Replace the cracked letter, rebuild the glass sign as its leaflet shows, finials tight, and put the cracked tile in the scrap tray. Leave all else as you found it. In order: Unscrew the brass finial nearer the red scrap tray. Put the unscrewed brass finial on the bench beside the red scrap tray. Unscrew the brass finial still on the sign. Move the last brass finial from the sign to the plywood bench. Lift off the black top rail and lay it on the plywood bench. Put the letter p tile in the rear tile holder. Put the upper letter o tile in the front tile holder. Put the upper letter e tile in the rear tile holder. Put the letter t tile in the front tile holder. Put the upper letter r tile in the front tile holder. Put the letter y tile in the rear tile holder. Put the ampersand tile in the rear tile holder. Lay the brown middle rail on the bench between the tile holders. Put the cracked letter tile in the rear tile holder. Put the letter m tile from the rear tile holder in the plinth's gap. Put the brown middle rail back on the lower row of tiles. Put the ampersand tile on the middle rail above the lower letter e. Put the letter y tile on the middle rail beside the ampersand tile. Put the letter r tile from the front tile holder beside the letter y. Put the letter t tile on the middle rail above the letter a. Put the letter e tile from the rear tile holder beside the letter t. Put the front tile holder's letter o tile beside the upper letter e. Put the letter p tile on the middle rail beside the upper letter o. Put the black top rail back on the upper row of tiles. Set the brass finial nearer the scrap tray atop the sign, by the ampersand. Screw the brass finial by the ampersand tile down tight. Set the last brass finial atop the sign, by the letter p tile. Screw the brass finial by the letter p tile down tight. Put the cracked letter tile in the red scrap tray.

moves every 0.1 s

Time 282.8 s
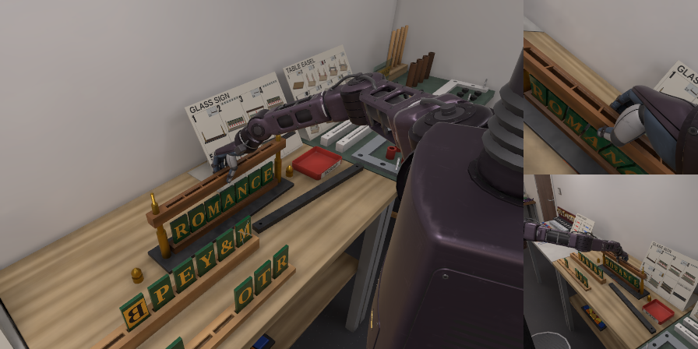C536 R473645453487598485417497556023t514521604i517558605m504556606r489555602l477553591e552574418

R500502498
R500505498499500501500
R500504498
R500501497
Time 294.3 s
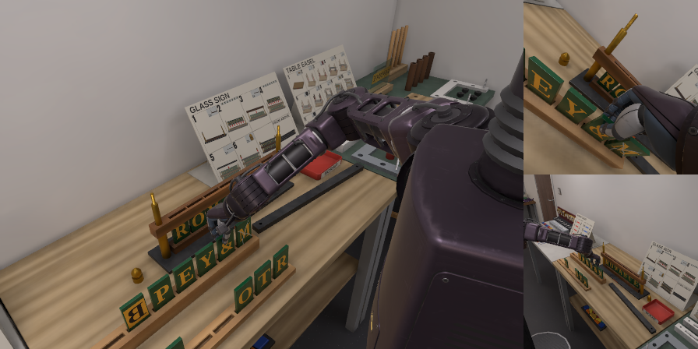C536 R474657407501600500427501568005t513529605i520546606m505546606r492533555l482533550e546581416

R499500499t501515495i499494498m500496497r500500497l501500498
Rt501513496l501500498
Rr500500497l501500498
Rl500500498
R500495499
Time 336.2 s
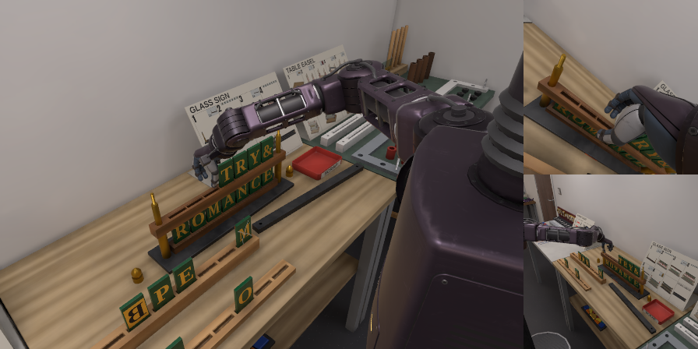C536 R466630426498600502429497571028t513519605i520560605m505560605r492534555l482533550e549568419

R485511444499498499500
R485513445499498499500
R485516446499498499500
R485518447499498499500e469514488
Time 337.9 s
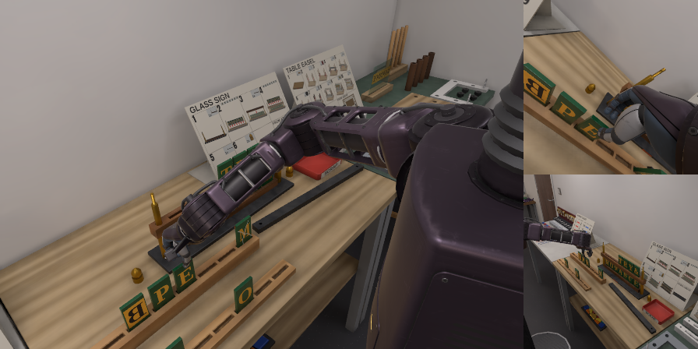C536 R454652385500600500426501568021t513523605i520557605m505556605r492534555l482533550e524585407

R500517499t500506500i500495500m500495500
R500512498t500506500i500495500m500495500
R500505499t500506500i500495500m500495500
Rt500506500i500495500m500495500
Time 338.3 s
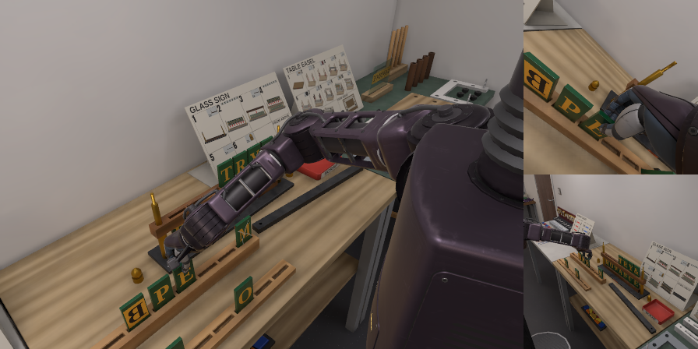C536 R454657385500600500426500567009t513530605i520551605m505551605r492534555l482533550e524587406

Rt500506500i500495500m500495500
Rt500501500i500494500m500499500
Rt500506498i500498499m500498499
Rt500511496i499497498m500496498r500500499l500500499
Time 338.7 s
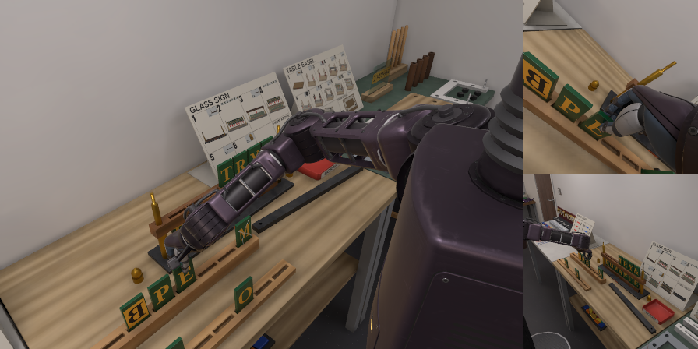C536 R454657385500600500426500567005t513530606i520548606m505549606r492534555l482533550e524587406

Rt501515494i499496497m500495497r500500497l500500498
Rt501513495
Ri499494498m499494497l501500498
Rt501511496r500500498l501500498
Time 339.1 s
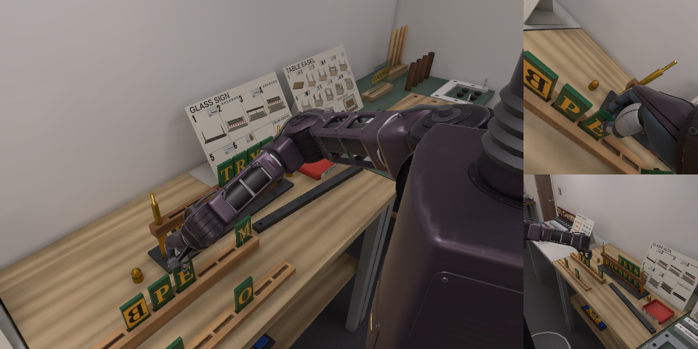C536 R454657385500600500426500567004t513533605i521549605m506549605r492533552l483533548e524587406

R500495498r500500498
R500487498
R501480502r500500498l500500498
R502478509
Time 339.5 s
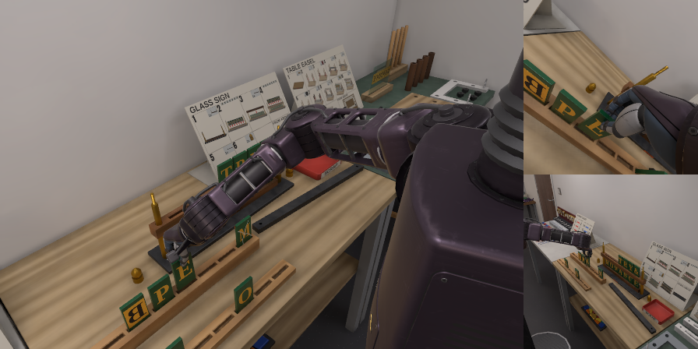C536 R454652386500600500426500567004t513532605i520549605m505549605r492533550l483533545e524586407

R504476520e512481513
R506474534r500501498l500500498e518477516
R508472545
R510471551
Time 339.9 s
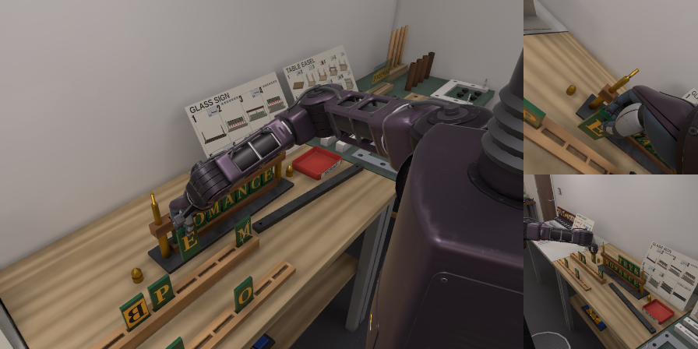C536 R457642401500600500426500567004t513532605i520549605m505549605r492534548l482533543e531577413

R510471552
R510472553r499501499l500501500
R510475554
R510478555e518485506
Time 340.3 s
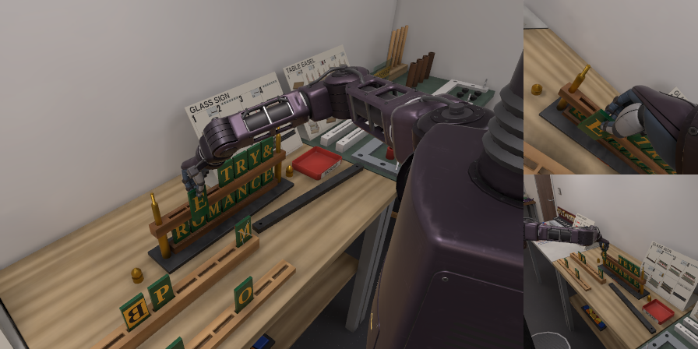C536 R461631423500600500426500567004t513532605i520549605m505549605r491535547l482534543e542570418

R509482553e514488504
R508488547e509491503
R507494536
R505500523
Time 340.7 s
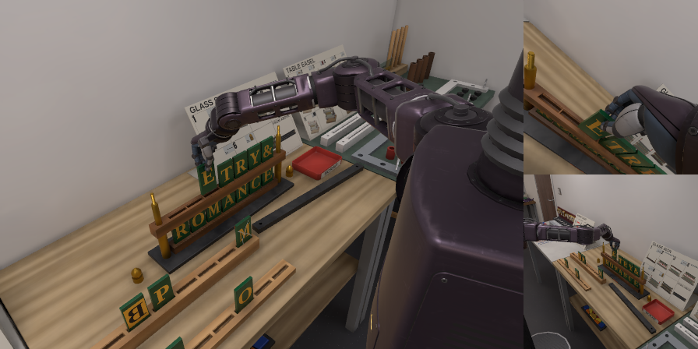C536 R464627441500600499426500567004t513532605i520549605m505549605r491535547l482534543e546567419

R503502512
R501502504
R500500500501500500500
hold
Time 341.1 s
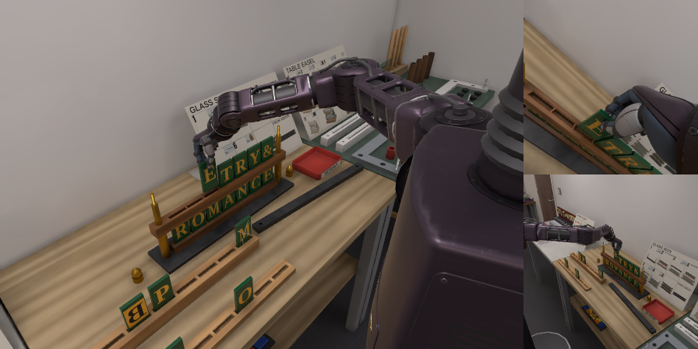C536 R464628444500600500426500567004t513532605i520549605m505549605r491535547l482534543e546567419

hold
R502500496502500502500
R503500494503499504500
R503503495
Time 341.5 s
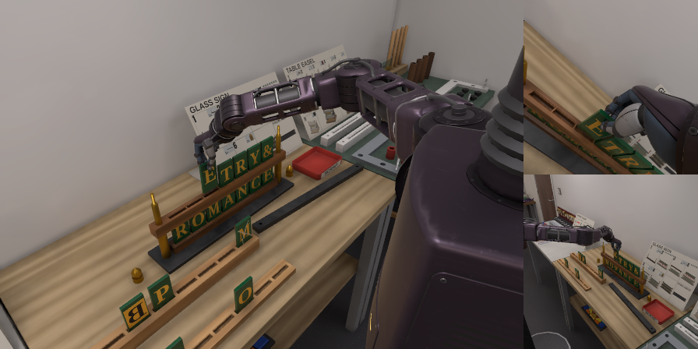C536 R464629443497600503426496567004t513532605i520549605m505549605r491535547l482534543e548567419

R502505497
R500508498
R499508498
R500508499
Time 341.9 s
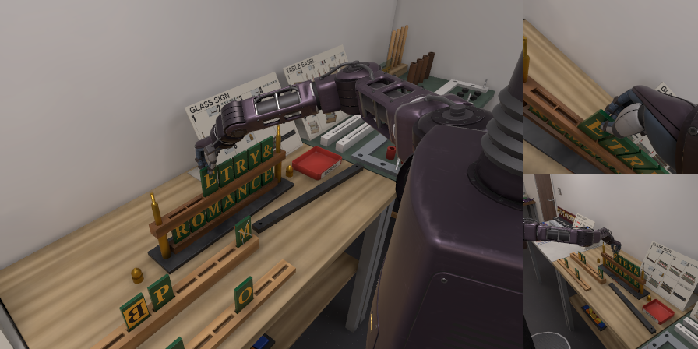C536 R464632443497600503426496567004t513532605i520549605m505549605r491535547l482534543e548569419

R501507499
R501508499
R501507498
R500504498
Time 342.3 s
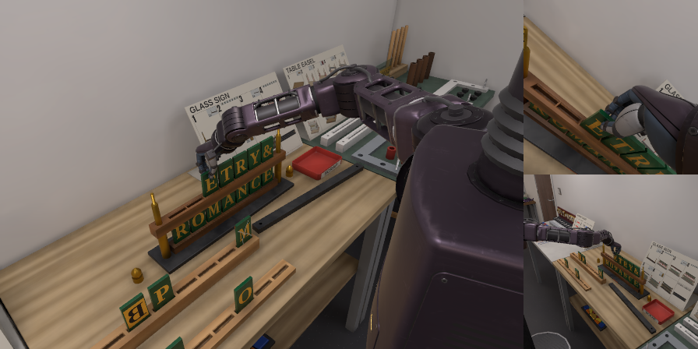C536 R465635443497600503426496567004t513532605i520549605m505548605r491535547l482534543e547570419

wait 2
R500501499t501508497i499495498m500496498r500501500l500501500
Rt500503499i499498499m500499499l500501500
Rt500499500i500501500m500501500r500499500l500499500
Rt500497500i500504500m500504500r500499500l500499500
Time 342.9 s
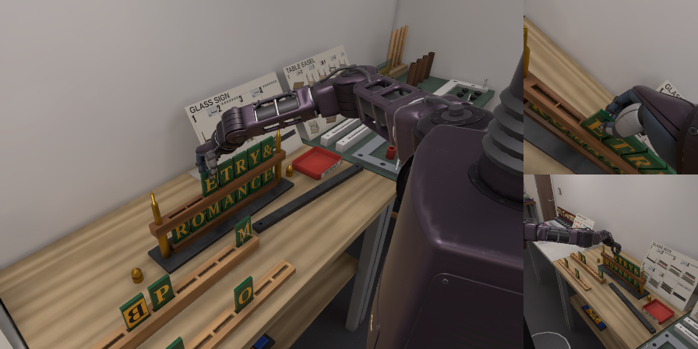C536 R464636443496600503426496567006t513531605i520550605m505549605r491535547l482534543e547570419

Rt500495500i500505500m500505500
Rt500486499i500512500m500512500r500500503l500500501
Rt500489500i500508500m500508500r500499503l501499504
R501498498t500493500r500501504l501499504
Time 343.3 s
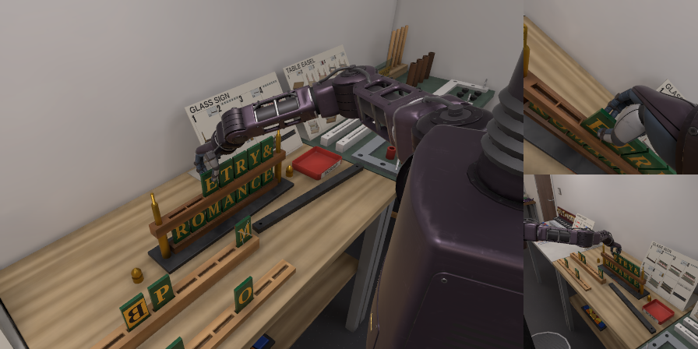C536 R464636443497600503426496567027t513520604i520559605m505560605r491534550l482533546e547570419

Rr500500505
hold
R500499499r500499503l500500501
Rl500500501
R500497499r500500501l500500501
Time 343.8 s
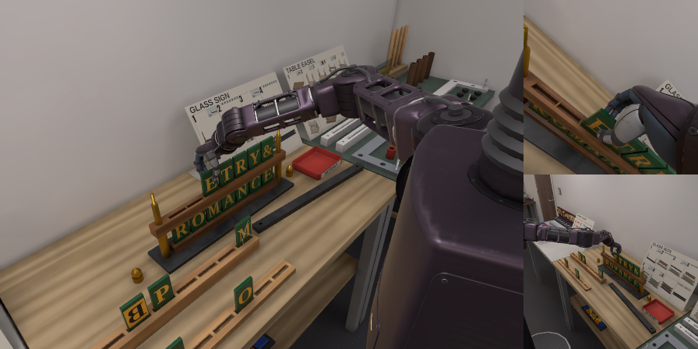C536 R465636443497600503426496567028t513519605i520560605m505560605r492534555l482533548e547570419

R501488498l500500501
R503478495l500500501
R508476485l500500501
R515482473
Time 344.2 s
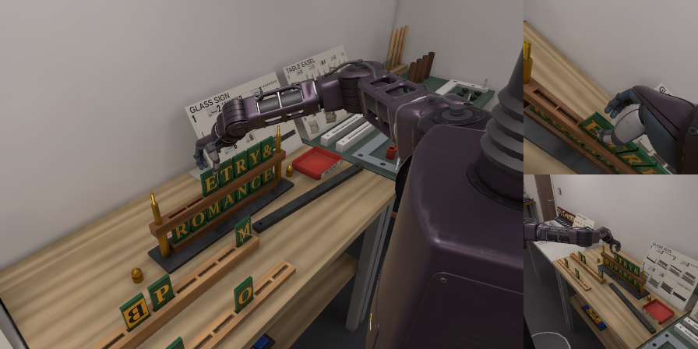C536 R466629440496600503426496567028t513519605i520560605m505560605r492534555l482533549e550568419

R519493460l501500501
R520503451499500499500
R520513446e509501500
R518519445499500498500
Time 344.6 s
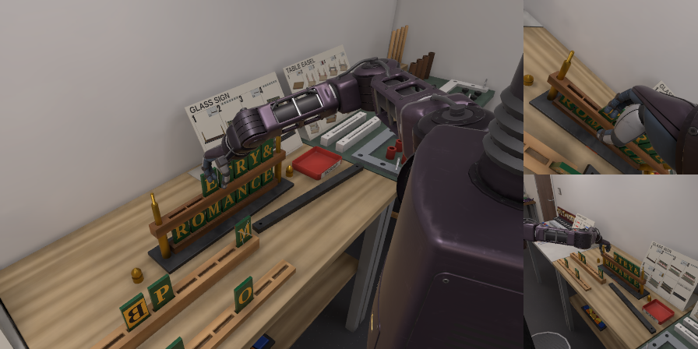C536 R474629423497600502426496567028t513519605i520560605m505560605r492534555l482533550e557567420

R516522447
R516525446
R515525448499501499500
R515527448498501499500
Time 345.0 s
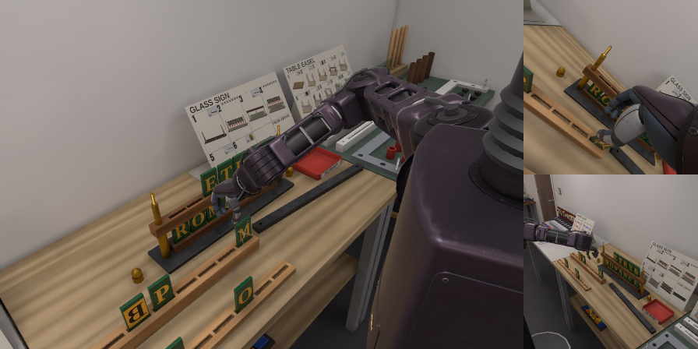C536 R480639402498600502426497567028t513519605i520560605m505560605r492534555l482533550e554573419

R514528450
R513528452499500499500e478523491
R511525457499500499500e468510492
R508521464e452490492
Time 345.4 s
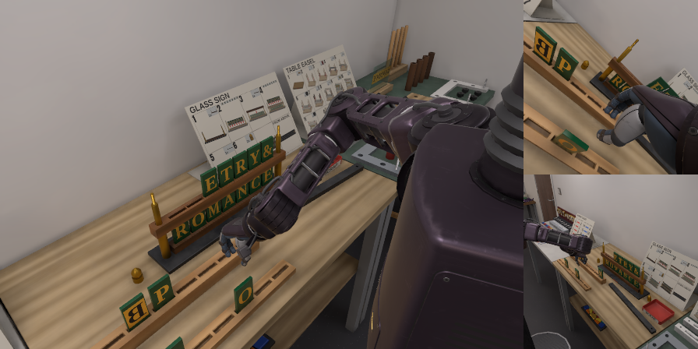C536 R486650382499600500426499568028t513519605i520560605m505560605r492534555l482533550e544581415

R506515475e448478491
R505510484500500499500e456478490
R504506492e475485494
R502502497500500499500
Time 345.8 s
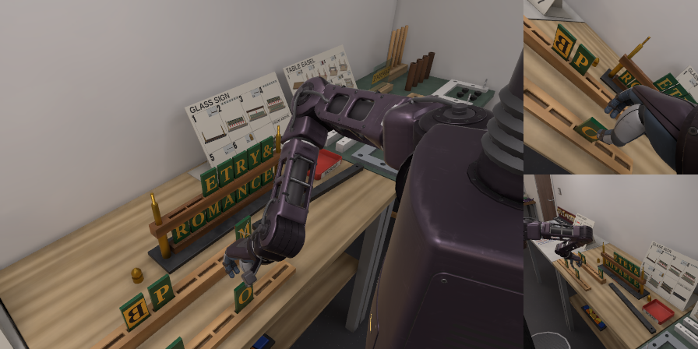C536 R488655375499600500426500568028t513519605i520560605m505560605r492534555l482533550e527574412

R501500499
hold
hold
R500505499t500506500i500496500m500496500
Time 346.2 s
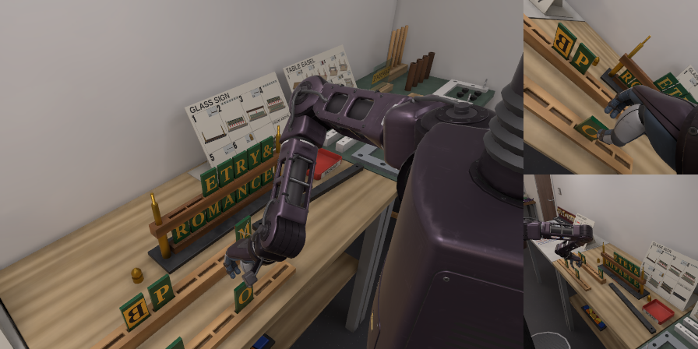C536 R488655375500600500426500568028t513519605i520560605m505560605r492534555l482533550e526574412

R500511500500500499500
R500516500i500496500m500496500
R500517500t500505500i500496500m500496500
R500512499t500505500i500496500m500496500
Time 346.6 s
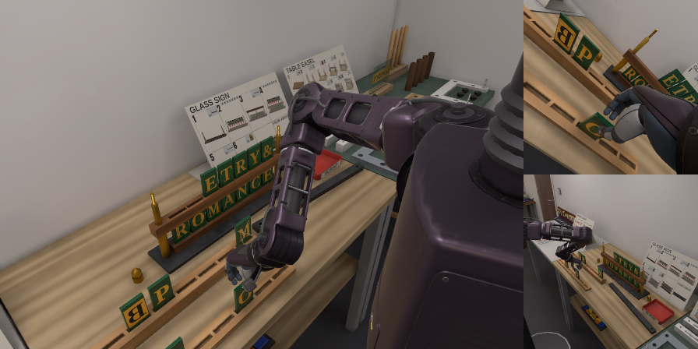C536 R488661376501600500426501567017t513525605i520555605m505555605r492534555l482533550e526577410

Ri500496500m500496500
Rt500505500i500495500m500495500
Rt499505500i500495500m500495500
Rt499505500i500495500m500495500
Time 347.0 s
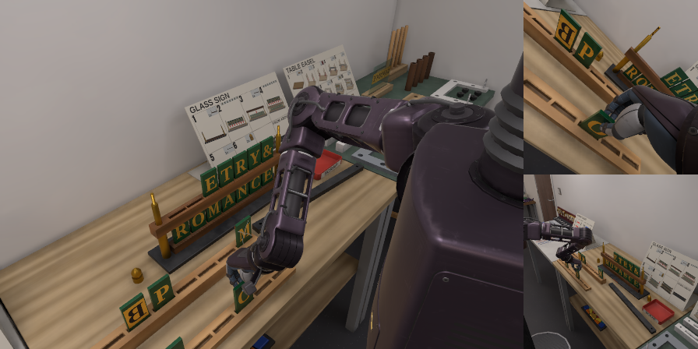C536 R488662376501600500426501567007t513530605i520550605m505550605r492534555l482533550e526578410

Rt500501500i499495500m500495500
Rt501505498i499498499m500499499
Rt501511496i499497498m500498498r500500498l500500498
Rt501514495m500497498
